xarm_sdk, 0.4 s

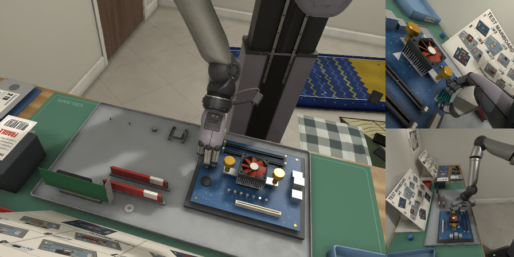R 430 -275 838, 5 -3 -100, 97 -23 6, 19, tips 13 22 104, 20 54 105, 6 53 105, -8 37 47. Base. Camera 832 -347 1361, -69 4 -73, 0 100 6
arm.set_servo_cartesian([430.5, -275.5, 838.2, 176.8, 0.7, 76.4])
arm.set_gripper_position(198)
arm.move_thumb(12.5, 22.1, 104.4)
arm.move_index(19.5, 53.6, 104.9)
arm.move_middle(5.9, 53.4, 105.0)
arm.move_ring(-8.4, 36.6, 47.1)
base.move(0.0, 0.0, 0.0)

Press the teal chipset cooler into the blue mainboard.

arm.set_servo_cartesian([430.9, -275.3, 838.1, 176.8, 0.8, 76.4])
arm.set_gripper_position(213)
arm.move_thumb(12.6, 20.2, 104.5)
arm.move_index(19.6, 55.1, 104.9)
arm.move_middle(5.7, 54.9, 105.2)
arm.move_ring(-8.4, 36.7, 47.1)
base.move(0.0, 0.1, 0.0)
